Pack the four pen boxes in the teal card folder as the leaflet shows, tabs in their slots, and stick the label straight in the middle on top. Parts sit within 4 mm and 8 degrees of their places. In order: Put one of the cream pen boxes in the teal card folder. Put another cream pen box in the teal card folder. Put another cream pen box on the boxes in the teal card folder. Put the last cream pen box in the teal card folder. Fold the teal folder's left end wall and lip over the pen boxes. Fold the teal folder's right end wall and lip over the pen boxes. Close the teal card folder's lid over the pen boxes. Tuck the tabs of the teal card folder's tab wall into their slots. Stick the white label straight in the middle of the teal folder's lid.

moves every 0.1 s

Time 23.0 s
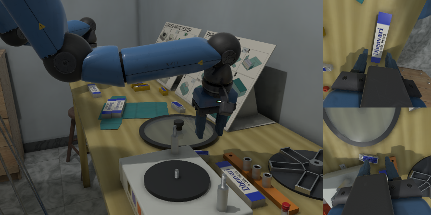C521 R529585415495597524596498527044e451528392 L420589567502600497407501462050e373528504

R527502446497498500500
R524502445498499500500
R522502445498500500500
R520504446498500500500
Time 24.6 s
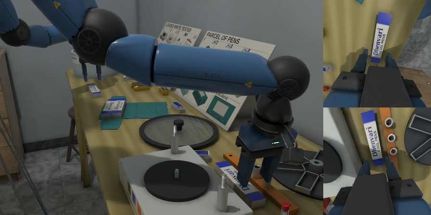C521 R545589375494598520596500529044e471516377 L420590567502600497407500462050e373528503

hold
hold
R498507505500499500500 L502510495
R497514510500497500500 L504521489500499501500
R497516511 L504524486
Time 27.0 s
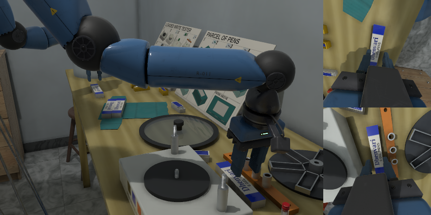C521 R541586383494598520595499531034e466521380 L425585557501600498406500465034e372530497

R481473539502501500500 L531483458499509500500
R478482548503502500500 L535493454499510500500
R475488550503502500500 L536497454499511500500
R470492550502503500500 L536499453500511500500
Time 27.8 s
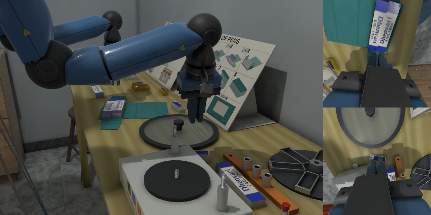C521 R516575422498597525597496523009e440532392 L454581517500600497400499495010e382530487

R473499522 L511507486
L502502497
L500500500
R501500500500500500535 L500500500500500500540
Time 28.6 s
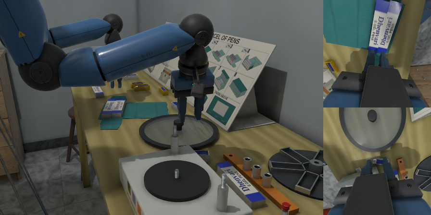C521 R517575421499596527598496520039e441532391 L452583521500600496400500493024e381530488

R538506458 L470504547500492500500
R536508452499499500500 L469504548500490500500
R532510449498498500500 L468503547501490500500
R527512448498497500500 L468503547501490500500
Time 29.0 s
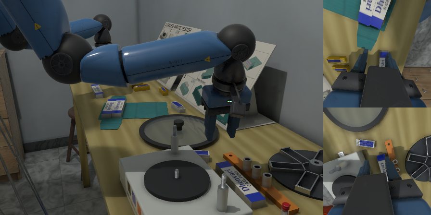C521 R533579401498596527598497521044e455527386 L438585543501600496402500479050e376530494

R525514448497496501500 L469504547500490500500
R524517449496495501500 L470505546500492501500
R520518458496495501500 L475507538501494501500
R514518470496496500500 L483509526501496500500
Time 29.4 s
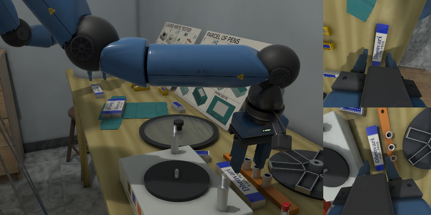C521 R543586379494597523596500528044e468518378 L426588562501600496406500467050e375528502

R508513483497497500500 L491507514501498500500
L496503505
R500500499
hold
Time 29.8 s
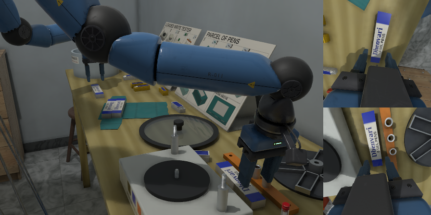C521 R545590375493598520595501531044e472515376 L423590566501600497406500465050e374528504

hold
hold
L501500500
R500500500
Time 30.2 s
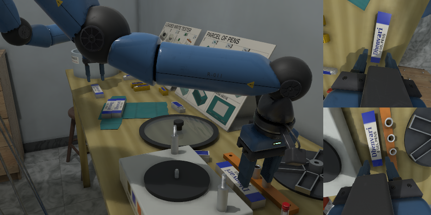C521 R545590375493598520595500531044e472516377 L423590566501600497406500465050e374528504

L501499500
hold
hold
R500501501 L499502501500500500494
R498506505500501500500 L498511504
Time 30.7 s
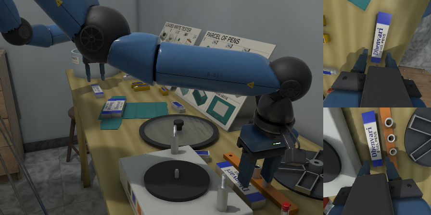C521 R545590375493598520595500531044e472515377 L424590566501600497406500465050e375528504

R495512508 L496520506499499500500
R495515509 L495523507499499500504
R497516509500500499500 L496521507
R497515508 L498512504
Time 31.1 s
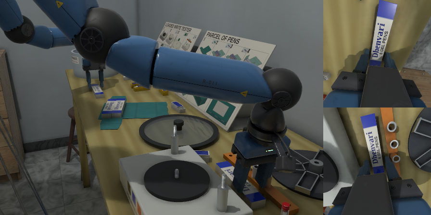C521 R544596379494598520595500530044e471516378 L422599569501600496406499465044e376526507

R497513506 L499503501
R499508503
hold
hold
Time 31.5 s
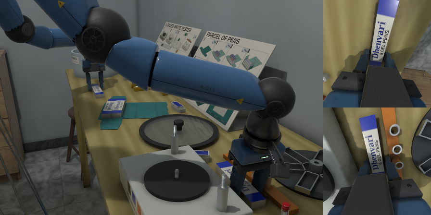C521 R543600380494598520596500530044e472516379 L422600569501600496406500465044e376526507

R499499500500500500466 L500500500500500500466
hold
R500500500
hold
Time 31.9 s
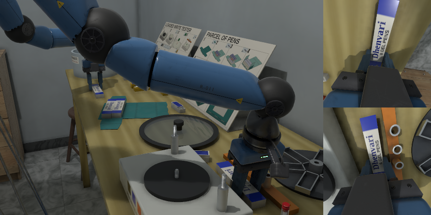C521 R543600380494598520596500530033e471516379 L422600569501600496406500465034e376526507

hold
hold
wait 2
R500489500 L500487500
R499477501 L502473498
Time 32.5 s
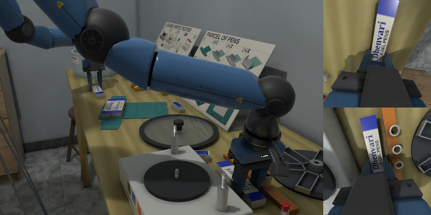C521 R543598380494598520596500530033e471517379 L422598569501600496406500465033e375526507

R497467503 L507463491500502500500
R493461507500501500500 L513459481500505500500
R485466522 L522468470500507500500
R479476538499501500500 L530481461499508500500
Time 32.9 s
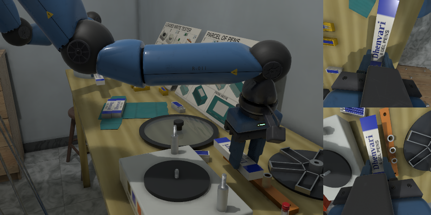C521 R540583385495598519596499529033e463522382 L428582561501600497404500471033e376528502

R475485547498502500500 L534491457499509500500
R473491549498502500500 L535496456499510500500
R470494548498502499500 L535499456499510500500
R468495546498502499500 L535500455500510500500
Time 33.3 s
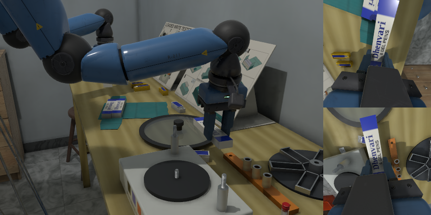C521 R528578406497599515597499526033e450529390 L443580542500600496401499485033e380529495

R464496544499502500500 L534501456500509499500
R461497541499503500500 L532503459499508499500
R458498537499503499500 L524508469499505499500
R455499534499504499500 L515511480500503500500
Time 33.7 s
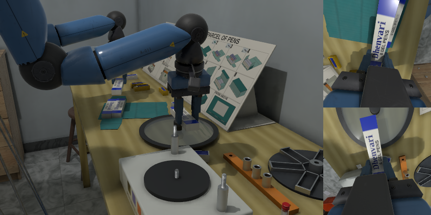C521 R511577424499599513598498522033e437533393 L456582524500600496400500497033e385528490

R452499530500504500500 L507508490
R449499527501504500500
R448500525501504500500
R448502524502505501500
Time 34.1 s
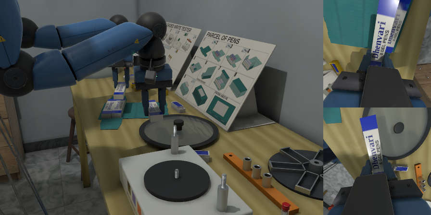C521 R489576437501599512599497515033e421536390 L458584522500600496400500498033e386528490

R449503525502505501500
R450503527503504501500
R451504529503504502500
R452505532504505502500
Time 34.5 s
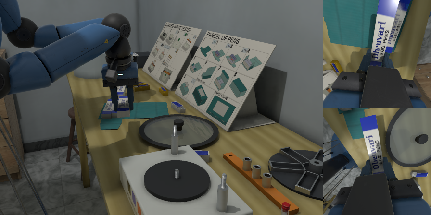C521 R467578449501599515600497508033e412536383 L458584522500600497400500498033e386528490

R454506534504505502500
R458507532504504502500
R469510526503502502500
R480512518502501502500
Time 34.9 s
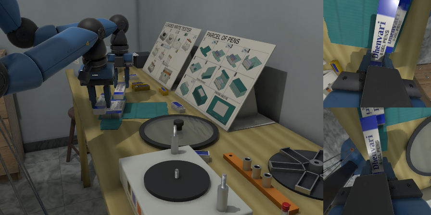C521 R449581462501598519600499502033e412536381 L458584522500600497400500498033e386528490

R490508509502501501500
hold
R500500500
hold
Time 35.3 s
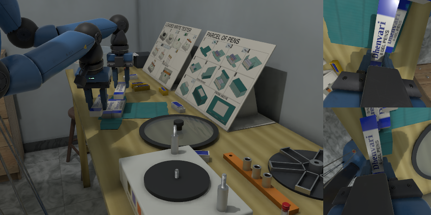C521 R447583464500598521600500501033e412536380 L458584522500600497400500498033e386528490

hold
hold
L501507494
L501514487500499499500
L500517485
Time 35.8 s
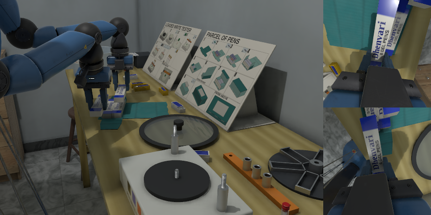C521 R447584464500598521600500501033e412536381 L459587519500600497400500497033e385528488

L500517487500499500500
L500515492
L500512497499500500515
L500507500499500499505
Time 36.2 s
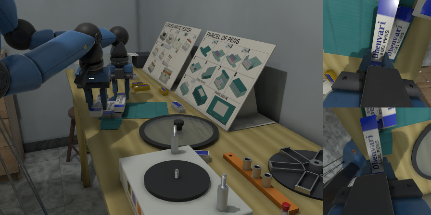C521 R447583464500598521600500501033e412536381 L459594515500600496400500496033e385529487

L500501500
hold
hold
L500500500
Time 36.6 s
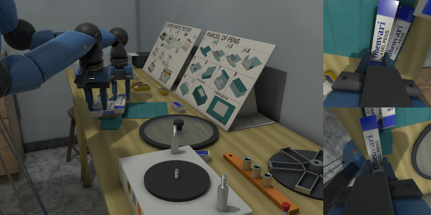C521 R447583464500598521600500501033e412536381 L459595516501600496400501496038e385529487

R500500502 L500498501
R500500514 L500488502
R500501528500499500500 L498478506
R500503541 L491479521
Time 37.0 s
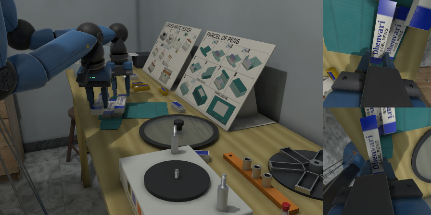C521 R447584470500598521600500502033e415536386 L458590517501600496400501496038e384529487

R500504549500498500500 L485485537
R499505551 L483488546
R499507547500499500500 L482488549
R500512535 L481489548
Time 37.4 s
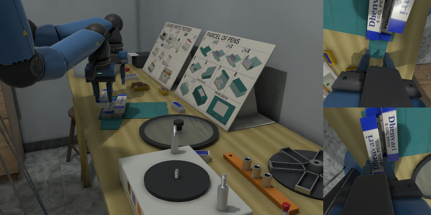C521 R447587492499598520600500504033e421534405 L451584536501600496400501496038e384528494

R500517523 L482489545
R499518512 L486490535501500501500
R499515504501500500514 L490493525
R500508500501500500505 L495496513
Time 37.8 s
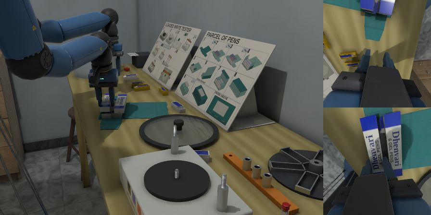C521 R447594499499598520600500504033e423532411 L445580552500600496400500496038e384525502

hold
L500500500
hold
hold
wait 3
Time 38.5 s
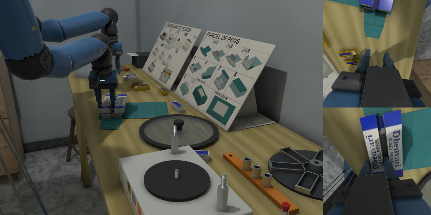C521 R447595499499598521600500504038e423533411 L445579553500600496400500496038e384525502

R500489499500500500540
R501481501500500500540
R506485507500500500540
R511493513500500500540
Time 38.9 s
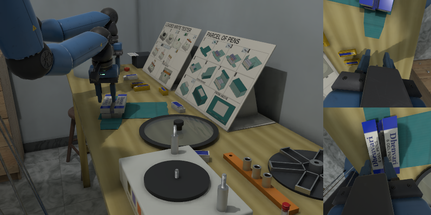C521 R448589500499598521600500504039e424532412 L445579553500600496400500496038e384525502

R513499516499500500540
R512500515500500500540
R507500509
R502499502500500500500
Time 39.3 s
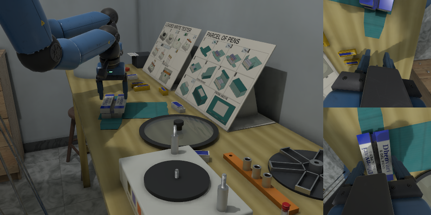C521 R453589506499598521600500504078e426530418 L445580553500600496400500496038e384525502

hold
hold
hold
R500501500
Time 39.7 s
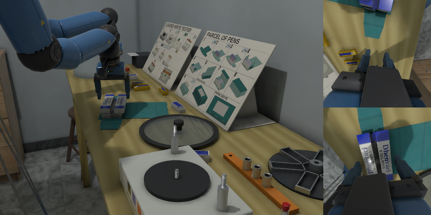C521 R453589506499598521600500504094e427530418 L445579553500600496400500496038e384525502

R500506500
R500511500
R500513500
R500511500
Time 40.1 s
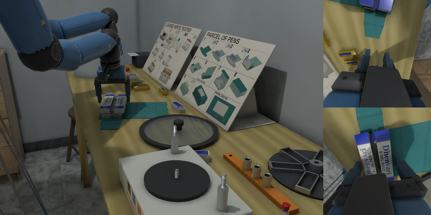C521 R453593506499598521600500504094e427529419 L445579553500600496400500496038e384525502

R500506499
hold
hold
R500500500500500500477
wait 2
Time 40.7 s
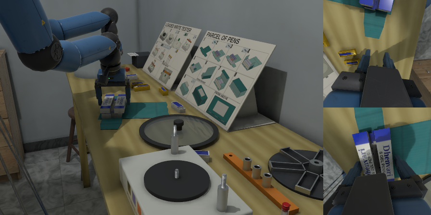C521 R453595506499598521600500504094e427529419 L445579553500600496400500496038e384525502

hold
hold
hold
hold
hold
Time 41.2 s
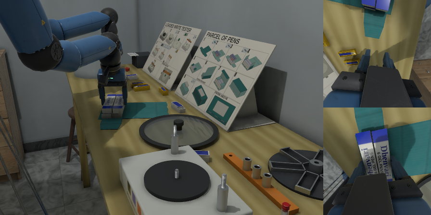C521 R453595506499598521600500504071e427529419 L445579553500600496400500496038e384525502

R499500500500500500509 L507501487500500500462
R499498500 L514503473500501500500
R500487498 L521504461501502500500
R502477493 L526505453501502500500
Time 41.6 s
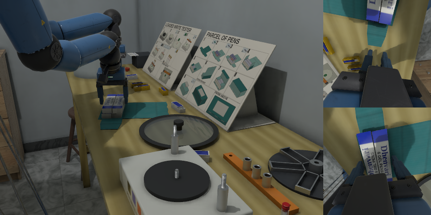C521 R453592506499598521600500504080e426530418 L450581543500600497400500498020e385526498

R507480474498501500500 L527506448501503500500
R512489455496502500460 L527506448501504499500
R515496445495502500460 L527506449501503499500
R516499442495502500460 L527506449501503500500
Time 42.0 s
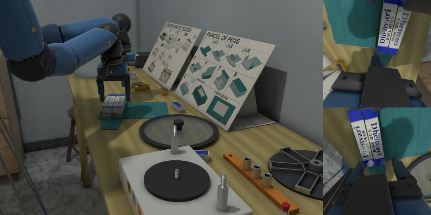C521 R457586489500599516600500502080e424533407 L462584520500600499400500502000e389527489

R516500442494503500500 L527505449500503500500
R516501442494503500500 L526505452500503500500
R516501442494503500460 L521505462
R516500442493503500460 L515503473500501499500
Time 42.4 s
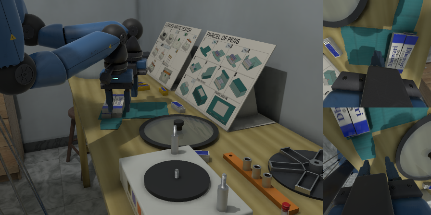C521 R464586463500600509600500497037e419536392 L473586499500600500400500506000e395524483

R515500442494503500463 L507501486
R514500445495502500500
R512500456496502500500
R509501469497501499500
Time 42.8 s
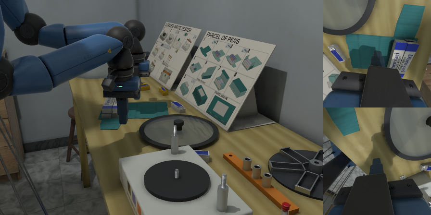C521 R470586440499600502600501494000e413536384 L475586495501600500400501507000e396524481

R505501483 L500500500
R502500494498500500500
R500500499
hold
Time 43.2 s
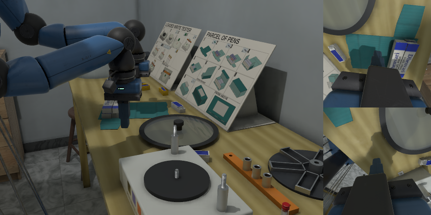C521 R471586436500600500600500494000e412536383 L475587495501600500400501507000e396524481

B500501501
B503509505
B507523512
B510537519
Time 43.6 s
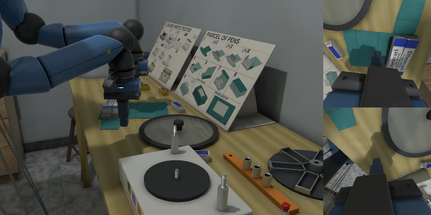C521 R470587441500600500600500495000e411536389 L473586500500600501400500505000e393524486

B512546524
B513549525
B512545523
B510535519
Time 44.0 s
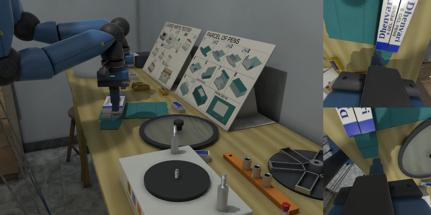C521 R459586471500600499600500503000e405536412 L457587531501600499400501498000e380524508

B506519511
hold
hold
hold
